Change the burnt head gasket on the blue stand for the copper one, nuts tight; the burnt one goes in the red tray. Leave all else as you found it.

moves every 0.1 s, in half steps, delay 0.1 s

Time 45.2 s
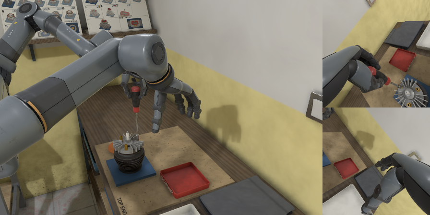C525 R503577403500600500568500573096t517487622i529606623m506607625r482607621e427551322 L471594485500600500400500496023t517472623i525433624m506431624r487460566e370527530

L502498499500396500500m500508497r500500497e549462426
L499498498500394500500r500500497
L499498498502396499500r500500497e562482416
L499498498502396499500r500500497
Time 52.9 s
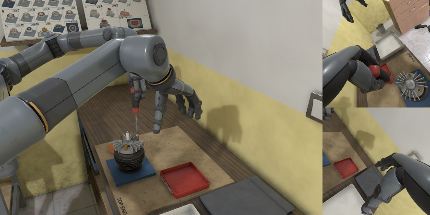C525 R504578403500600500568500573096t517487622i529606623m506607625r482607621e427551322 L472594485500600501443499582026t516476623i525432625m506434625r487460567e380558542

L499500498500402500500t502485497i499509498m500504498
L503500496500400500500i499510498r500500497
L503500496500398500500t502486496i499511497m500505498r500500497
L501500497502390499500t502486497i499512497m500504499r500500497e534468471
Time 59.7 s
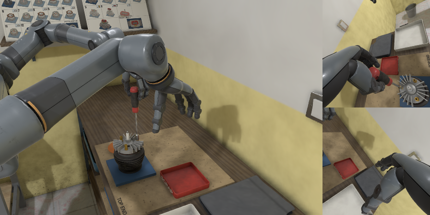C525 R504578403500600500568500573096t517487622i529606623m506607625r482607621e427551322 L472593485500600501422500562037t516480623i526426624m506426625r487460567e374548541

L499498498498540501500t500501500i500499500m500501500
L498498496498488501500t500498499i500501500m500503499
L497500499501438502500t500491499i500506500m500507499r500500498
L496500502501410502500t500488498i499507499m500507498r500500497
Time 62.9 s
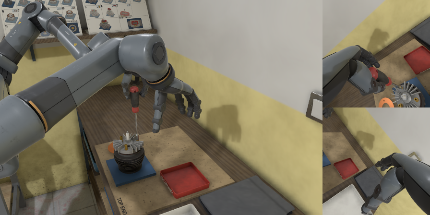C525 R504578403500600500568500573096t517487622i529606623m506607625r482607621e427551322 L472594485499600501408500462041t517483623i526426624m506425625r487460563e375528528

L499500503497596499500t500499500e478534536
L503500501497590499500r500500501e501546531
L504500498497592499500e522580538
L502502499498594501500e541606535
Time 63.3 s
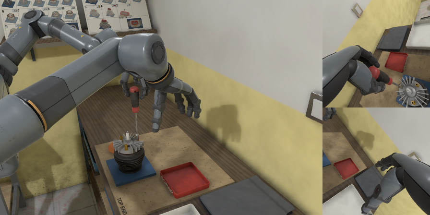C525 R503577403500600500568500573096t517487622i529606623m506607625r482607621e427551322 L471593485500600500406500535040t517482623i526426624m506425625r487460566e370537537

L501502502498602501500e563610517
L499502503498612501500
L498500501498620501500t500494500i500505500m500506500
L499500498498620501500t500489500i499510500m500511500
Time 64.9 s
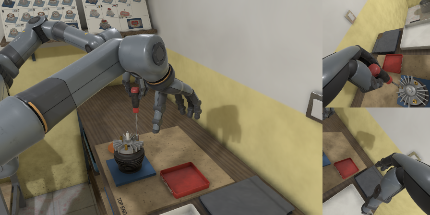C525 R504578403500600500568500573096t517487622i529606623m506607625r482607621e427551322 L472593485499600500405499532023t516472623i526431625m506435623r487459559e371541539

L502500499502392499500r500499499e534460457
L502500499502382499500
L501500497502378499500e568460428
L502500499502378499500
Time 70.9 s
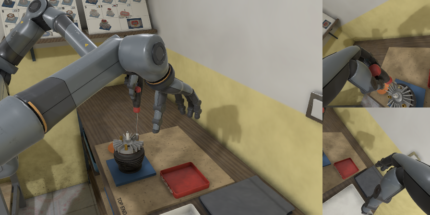C525 R504577403500600500568500573096t517487622i529606623m506607625r482607621e427551322 L472593485500600500460500408028t517476623i526429625m506434624r486458556e388524513

L500502500500618500500t500504500i500497500m500494501r500501505
L500500500498616501500r500501506e436538572
L500500500497610499500r500501505
L501498502497600499500
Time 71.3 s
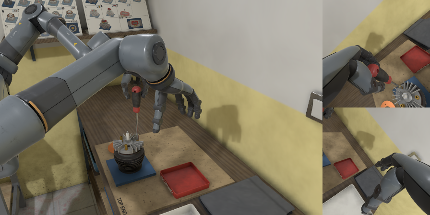C525 R504578403500600500568500573096t517487622i529606623m506607625r482607621e427551322 L472593485499600501404499473040t517482623i526425625m506425625r487459562e374530530

L502500504497590499500r500500502
L503500501498590501500e509560534
L502500499498592501500e534590534
L503502501498598501500e554610526
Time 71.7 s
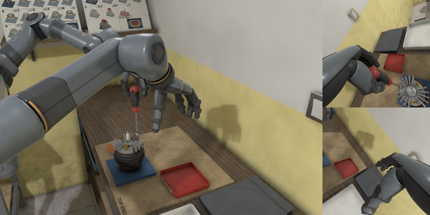C525 R504577403500600500568500573096t517487622i529606623m506607625r482607621e427551322 L472593485500600501410500543040t517482623i526425625m506425625r487460566e371540538

L502502504499608503500
L499502503499616503500t500497500i500504500m500504500
L498500496497620504500t500491500i499509500m500510500
L499500494497610504500t500489500m500506500
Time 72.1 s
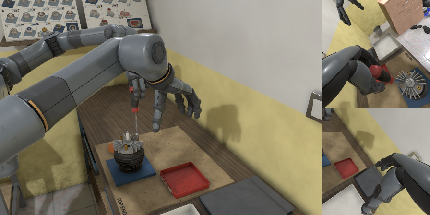C525 R504577404500600500568500573096t517487622i529606623m506607625r482607621e427551322 L472593486501600501467499594039t517481623i526425625m506426625r487460566e385558539

L500500496499566503500t500496500i499506500m500506500
L499500498501510502500t500501500i500502500m500501500
L496500502503448501500t501496499i500505499m500504499r500500499e460488532
L495500503501404502500t502488497i500506498m500505497r500500497
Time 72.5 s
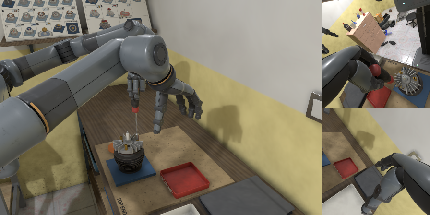C525 R504578403500600500569500573096t517487622i529606623m506607625r482607621e427551322 L473593485500600500514500599026t516476624i525432625m506434625r487460566e396563531

L495500503500388500500t502485496i499507498m500506497e413470553
L498500501500386500500r500500497e413452537
L500498496499394498500t502486497i499510498m500505499r500500497e425422512
L500498496499402498500r500500497e442414492
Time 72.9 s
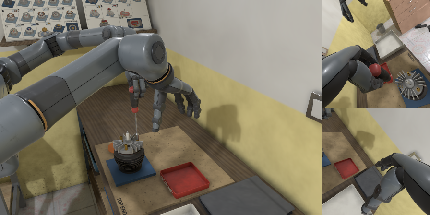C525 R503577404500600500568500573096t517487622i529606623m506607625r482607621e427551322 L472593486500600501442499581021t516473623i525433625m506438623r487460563e379556541

L499498498500406500500r500500497
L498500501500406500500i499510497r500500497
L500500500501406497500
L502500499502398499500t502487497m500504499r500499498e525460466
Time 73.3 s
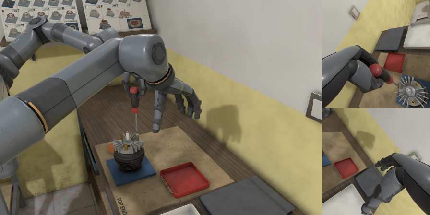C525 R504577403500600500568500573096t517487622i529606623m506607625r482607621e427552322 L472593485499600500403499524021t516473623i525433625m506438624r487460559e371542539

L502500499500386500500
L501500497502380499500e564460437
L503498496504378498500i499509498m500503499r500499499
L502498499503378501500i499508498e579474413
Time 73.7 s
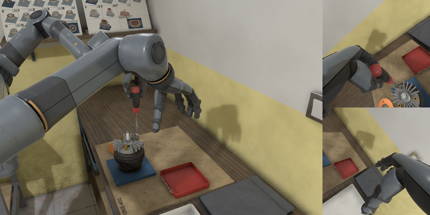C525 R504577403500600500568500573096t517487622i529606623m506607625r482607621e427551322 L471593485500600499416499446021t516473623i525433625m506439624r487459558e380534530

L500500500503378501500t502489497i499507498r500499499
L500500500503378501500t501496499i500503499m500501499e570494406
L499500498503384501500t500501500i500500499m500499500r500501501e557486393
L500498496503420501500t500501500i500499500
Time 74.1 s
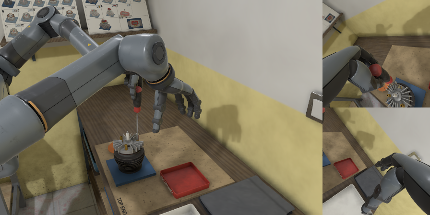C525 R504578403500600500569500573096t517487622i529606623m506607625r482607621e427551322 L472593486500600499491499400021t516474623i525433625m506438624r486457557e395531512

L500498496503470501500t500502500i500498500m500498500e512494467
L499498503500534500500t501502500i500498500m500498500
L500498504500586500500t501504500i500496500m500495500
L497500504500612500500t501506500i501493500m500488500r500501504e437486574
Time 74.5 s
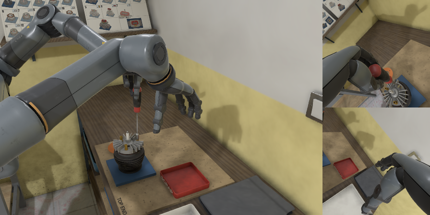C525 R504578403500600500568500573096t517487622i529606623m506607625r482607621e427551322 L472593485500600500514500401026t516476623i526431625m506435624r487459558e397528504

L498500501498618501500i500495500m500487500r500501505
L499500498498620501500m500493501r500501506e424510587
L500502500500620500500t500501500m500499501r500500505
L500502500499618498500m500502500e430534578
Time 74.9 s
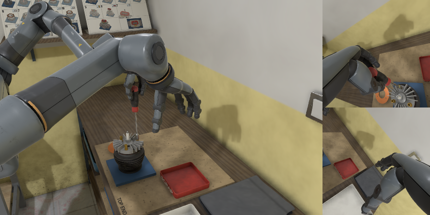C525 R504577403500600500568500573096t517487622i529606623m506607625r482607621e427551322 L472593485499600500434500425041t517481623i526425625m506423624r487460563e383527521

L499500503497614499500r500500502
L499498503498606501500m500501500
L501500502498598501500r500500501e477534533
L504500500497594499500e497546529
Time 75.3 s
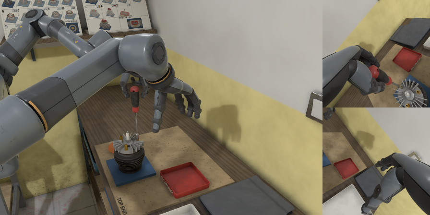C525 R504577403500600500568500573096t517487622i529606623m506607625r482607621e427551322 L471593485500600501400500501041t517482623i526425625m506425624r487460566e371535535

L504500498497594499500e520578534
L502500499498594501500e543602530
L500502504499600503500e565606511
L500502504497612504500i500501500
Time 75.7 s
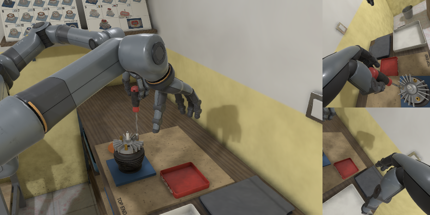C525 R504577403500600500569500573096t517487622i529606623m506607625r482607621e427551322 L472593485501600501424500565040t517482623i526425625m506425625r487460567e375550542

L500502500497620504500t500494500i499506500m500506500
L499500494499620503500t500489500i499511500m500511500
L499500494499588503500t500497500i500502500m500502500e574510443
L500498496499540503500t501492499i500504499m500504499r500500498
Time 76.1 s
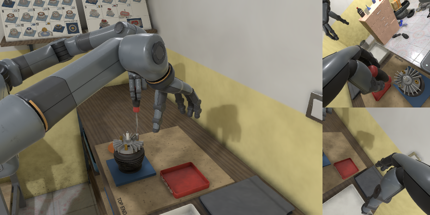C525 R504578403500600500568500573096t517487622i529606623m506607625r482607621e427551322 L472593486501600500500500600030t517477623i526430625m506430625r487460567e393564534

L497498499501478502500t501488497i500505498m500505497r500500497
L495500503500422500500t501485496i499508498m500508497r500500497
L496500505500392500500r500500497e414476559
L496498502500384500500m500507498r500500497
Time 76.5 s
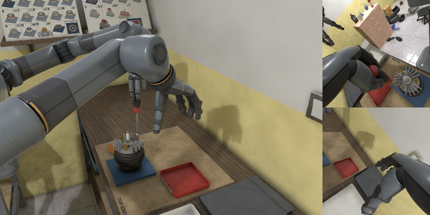C525 R504578403500600500569500573096t517487622i529606623m506607625r482607621e427551322 L472593485500600501491499600024t517473623i525433624m506432624r487460564e391563536

L499498498500388500500r500500497e420446529
L500500496500396500500r500500497
L500500496500402500500r500500497
L499498498499402498500
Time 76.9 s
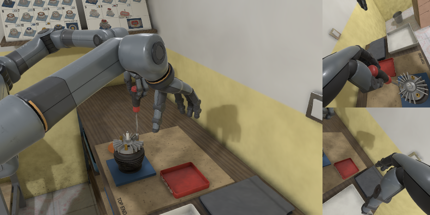C525 R504578403500600500568500573096t517487622i529606623m506607625r482607621e427551322 L472593486499600501421499562023t516473623i525433624m506432624r487460560e375553542

L500500500499404498500t502487497r500499498e499464485
L500500500502398499500
L501500497502388499500
L503500496502382499500r500499499e563466449
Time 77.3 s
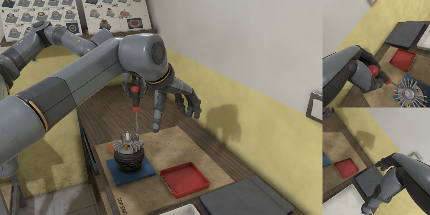C525 R504577403500600500568500573096t517487622i529606623m506607625r482607621e427552322 L471593486499600500400499493023t517473623i525433624m506433624r487459558e374546540

L502500499503380501500
L500498500503378501500e576460417
L500498500503378501500e573464407
L499500498503380501500e562456390
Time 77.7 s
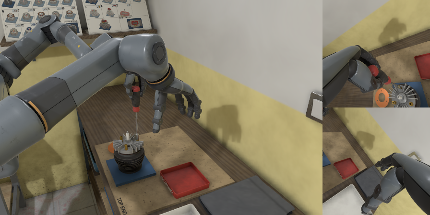C525 R504578403500600500568500573096t517487622i529606623m506607625r482607621e427551322 L472593485500600499443499418023t517473623i525433624m506433624r487458557e389538526

L499500498501380502500e546442368
L499498498501406502500e528454386
L498496496503454501500
hold
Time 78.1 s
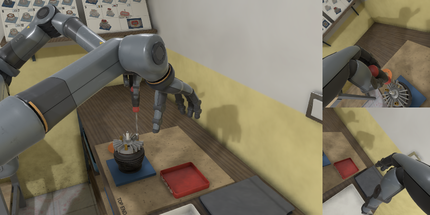C525 R504578403500600500569500573096t517487622i529606623m506607625r482607621e427552322 L472593485500600500521500402023t517473623i525433624m506433624r487458557e398529502

L497498504
hold
Lt501493498i500503499m500503499
Lt499500500i500501500m500501500e496490493
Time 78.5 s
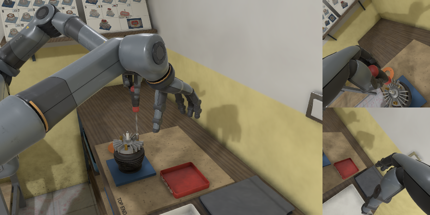C525 R504577404500600500568500573096t517487622i529606623m506607625r482607621e427552322 L472593486500600500526500404023t517473623i525433624m506433624r487458557e399528500

L500500500500524500500t500501500i500499500m500499500e480474497
L499500503497566499500t500501500i500498500m500498500
L497498504497596499500t500501500i500497500m500497500
L496498505500606500500t500502500i500497500m500497500
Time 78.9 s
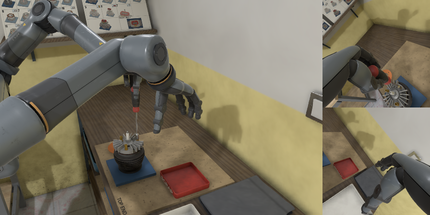C525 R504578403500600500568500573096t517487622i529606623m506607625r482607621e427551322 L472593485500600500504500400027t517475623i525431624m506431624r487458557e395524503

L497500504500608500500t500506500i500495500m500495500r500501504
L500502500498608501500r500502506
L501502497497610499500r500502506e432524581
L502502499497610499500t500502500r500501506
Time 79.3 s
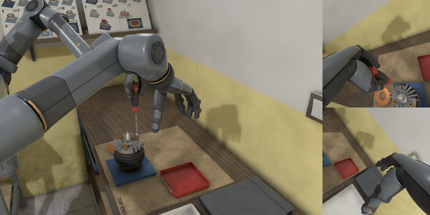C525 R504577403500600500568500573096t517487622i529606623m506607625r482607621e427551322 L472593486499600500431500428037t517479623i526427624m506426624r487459560e382525520

L498500501499606498500i500499500r500500504
L499498503499602498500e460538548
L501500502498598501500t500495500i500504500m500504500
L503500501498594501500t500489500i499510500m500509500r500500501e498550535
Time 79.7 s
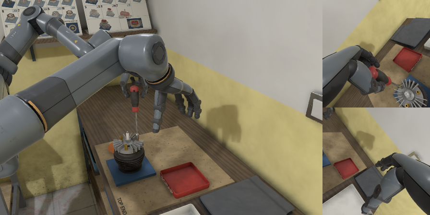C525 R504577403500600500568500573096t517487622i529606623m506607625r482607621e427551322 L471593485500600501400500499039t517481623i526425624m506425624r487460566e371532534

L504500500497586499500t500497500i500501500m500501500e515572537
L503500501497556499500t500501500i500500501m500499500
L499500503498516501500t500498500i500501500m500501500
L498500501500468500500t501491498i500506499m500505499r500500498
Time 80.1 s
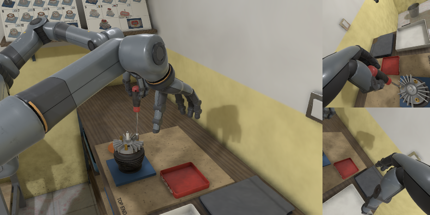C525 R504578403500600500569500573096t517487622i529606623m506607625r482607621e427551322 L472593485501600500416500555031t517477624i526429625m506429624r487460567e372544540

L496500497500428500500t501485497i499508498m500508498r500500497
L498498496500410500500t501485496i499507498m500508498r500500497
L500498500500404500500m500508498r500500497
L503498501500400500500i499507499r500500497
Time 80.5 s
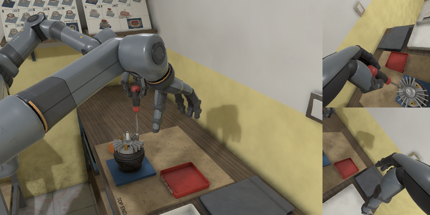C525 R504577403500600500568500573096t517487622i529606623m506607625r482607621e427551322 L471593485500600500401500515026t517474623i525433624m506430624r487460564e371539538

L503498501502394499500r500500497e549464452
L502498499502392499500r500500497
L499498498503392501500e566468427
L499498498501390502500m500508497r500499497
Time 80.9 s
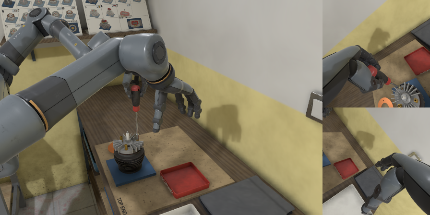C525 R504577403500600500568500573096t517487622i529606623m506607625r482607621e427551322 L472593486500600499418500442025t516474623i525433625m506431624r487460560e380532529

L499498498501390502500e565478409
L499498498503390501500t501492498i500503499m500505499r500500499
L499498498503390501500t500499500i500501500m500500501r500501502e558492404
L499498498501412502500t500501500i500499500m500499500e538486410
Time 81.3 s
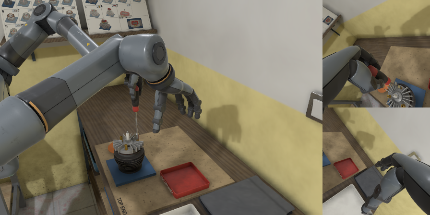C525 R504578403500600500569500573096t517487622i529606623m506607625r482607621e427552322 L472593486501600500486500401026t516474623i525433625m506431624r487459558e393528511

L498498496501456502500t500501500i500498500m500498500e515486442
L497498499500510500500t500501500i500497500m500498500
L497500504498568501500t500502500i500497500m500497500e462478536
L497500504498606501500t500505500i501494500m500495500r500500502
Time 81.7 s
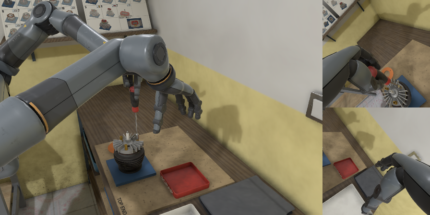C525 R504578403500600500568500573096t517487622i529606623m506607625r482607621e427551322 L472593485500600500520500402030t516476623i526431625m506428625r487460560e397525499

L496500502500618500500t501505500m500496500r500500504
L498500501499620498500m500499500r500500505
L500500500498622501500r500500504
L500502500498620501500r500500503
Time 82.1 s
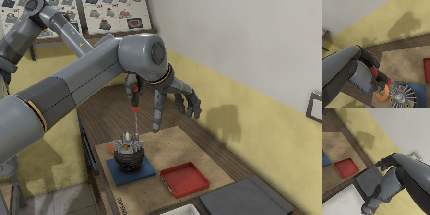C525 R504577403500600500568500573096t517487622i529606623m506607625r482607621e427551322 L472593486500600500442500419040t517481623i526425625m506424625r487460563e384523516

L500502500497618499500e438540576
L498500501499612498500
L498498501499602498500
L500498500497594499500
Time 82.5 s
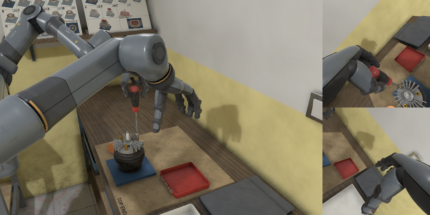C525 R504577403500600500568500573096t517487622i529606623m506607625r482607621e427551322 L471593485499600500400499492040t517481623i526425625m506425625r487460566e371531533

L504500498497592499500e510564536
L504500498500594500500e533594537
L501502502498598501500e552610527
L500502504498608501500
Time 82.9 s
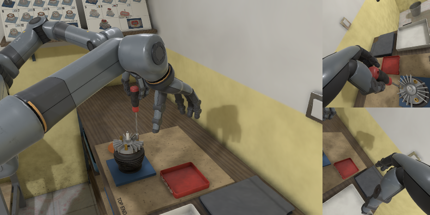C525 R504577403500600500568500573096t517487622i529606623m506607625r482607621e427551322 L472593485500600501419500558040t517481623i526425625m506425625r487460566e373545540

L501500502498616501500t500497500i500504500m500504500
L501498497498620501500t500491500i499509500m500509500
L500500496499610503500t500498500i500501500m500501500
L498502496499566503500t500493499i500503499m500503499r500499499
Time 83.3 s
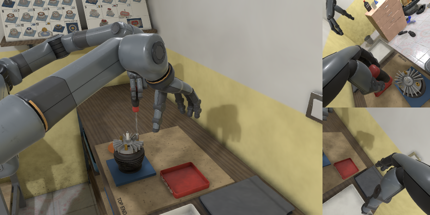C525 R504577403500600500568500573096t517487622i529606623m506607625r482607621e427551322 L472593486501600500488500599033t517478623i526429625m506429625r487460566e389560536

L499500498501512502500t501488497i500505498m500504498r500500497
L496500502503454501500t501485497i499508499m500507498
L496500505501412502500r500500497e428480552
L495498503500394500500t502488497i499510498m500504499r500500497
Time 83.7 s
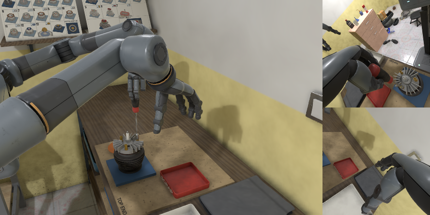C525 R504578403500600500569500573096t517487622i529606623m506607625r482607621e427551322 L472593485500600501503499600026t516473623i526429624m506434623r487460564e393562533

L498500501500392500500t502487497i499512497m500505499r500500497
L499500498500394500500r500500497e427454525
L501500497500398500500t503486497i499511498r500500497
L501500497502400499500
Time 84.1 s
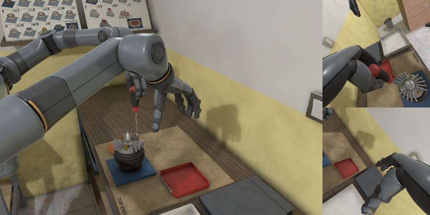C525 R504577403500600500568500573096t517487622i529606623m506607625r482607621e427551322 L472593486499600500431499572025t516474623i526430625m506435623r487460560e377554542

L499500498502400499500r500499498
L499500498501398497500
L500500500501394497500e524468474
L502500499500392500500r500499499
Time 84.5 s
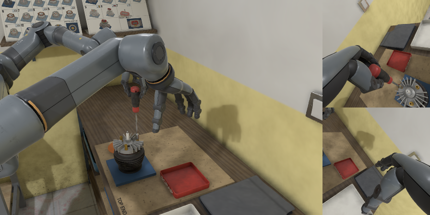C525 R504577403500600500568500573096t517487622i529606623m506607625r482607621e427551322 L471593486499600500400499507025t516474623i526430625m506435623r487459558e373546541

L501500497502392499500e559466449
L502496499502422499500
L502492499503466501500
L499482503
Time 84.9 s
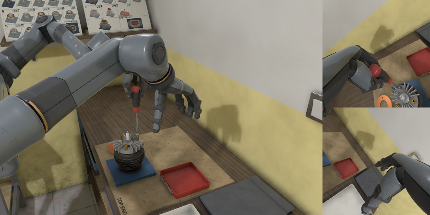C525 R504578403500600500569500573096t517487622i529606623m506607625r482607621e427551322 L472593485500600499420500440025t516474623i526430625m506435624r487458557e382540532

L497472504
L497470504
L500472504
L503482505
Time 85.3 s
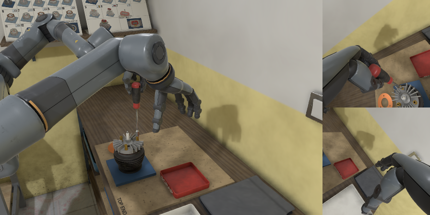C525 R504577403500600500568500573096t517487622i529606623m506607625r482607621e427551322 L472588486500600500422500437025t516474623i526430625m506435624r487458557e383538531

hold
L501498502
hold
hold
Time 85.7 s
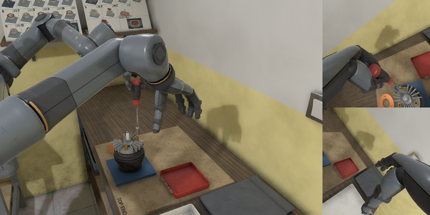C525 R504578403500600500568500573096t517487622i529606623m506607625r482607621e427551322 L472586487500600500422500437025t516474623i526430625m506435624r487458557e382538531

hold
L488500495496524493500
L480500492493548486500e440516545
L473498496490558485500e427522550
